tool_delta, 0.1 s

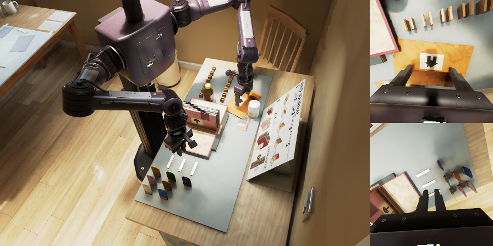R -118 987 620, 0 100 0, -69 0 -72, 14. L 187 1138 1025, 0 100 0, 63 0 78, 90. Base. Camera 1185, -8 79 61, 99 10 0

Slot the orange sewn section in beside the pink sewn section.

R500500500 L500500515500500500500 B500500500
